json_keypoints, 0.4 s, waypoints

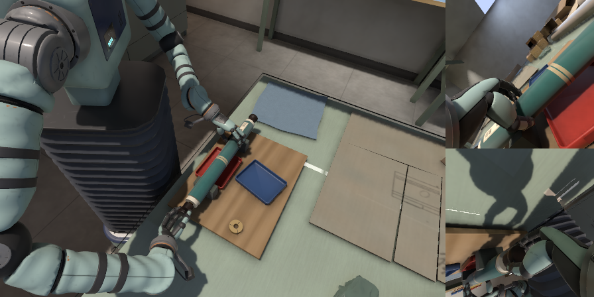R 247 -302 65, 53 85 -5, -67 38 -64, 26, tips 13 19 104, 18 59 105, 3 58 105. L 392 -42 71, 37 -20 -91, -79 45 -42, 39, tips 12 -13 104, 19 -64 105, 3 -65 105. Base. Camera 336 -618 753, 2 63 -78, 100 1 3
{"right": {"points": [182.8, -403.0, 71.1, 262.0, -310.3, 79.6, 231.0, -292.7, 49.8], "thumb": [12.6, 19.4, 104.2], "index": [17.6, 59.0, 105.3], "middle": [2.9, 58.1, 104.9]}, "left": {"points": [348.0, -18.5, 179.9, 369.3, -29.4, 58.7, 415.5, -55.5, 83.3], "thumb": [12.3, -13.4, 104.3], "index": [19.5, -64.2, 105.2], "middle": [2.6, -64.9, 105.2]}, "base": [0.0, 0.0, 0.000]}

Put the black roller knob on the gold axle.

{"right": {"points": [187.7, -405.3, 64.0, 262.0, -309.6, 83.6, 232.7, -292.8, 44.2], "thumb": [12.4, 16.1, 104.2], "index": [17.8, 62.0, 105.2], "middle": [2.9, 61.4, 104.7]}, "left": {"points": [348.0, -19.1, 179.5, 375.2, -33.4, 61.4, 409.8, -53.1, 79.9], "thumb": [15.1, -52.4, 88.5], "index": [17.6, -39.2, 98.2], "middle": [2.9, -50.9, 101.2]}}
